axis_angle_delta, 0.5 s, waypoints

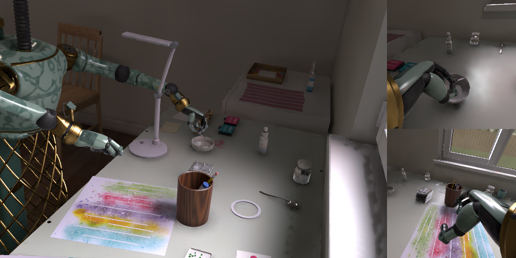R 450 -167 916, 17 59 -79, 99 -11 13, 35, tips 13 7 93, 12 71 94, 5 37 62. L 589 271 815, 32 -58 -75, -82 -56 8, 0, tips 14 -35 91, 16 -43 92, 5 -38 53. Camera 927 -1051 1478, -24 87 -43, 95 30 8

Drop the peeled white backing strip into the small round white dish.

right position: 0.0 0.0 0.0; rotation: -0.99 0.03 -0.10 0.1; gripper: 3.4; thumb: 0.0 0.0 0.0; index: 0.0 0.0 0.0; middle: 0.0 0.0 0.0
left position: 1.5 0.9 -2.4; thumb: 0.2 -0.5 -0.2; index: 0.1 0.4 -0.3; middle: 0.0 0.0 0.0
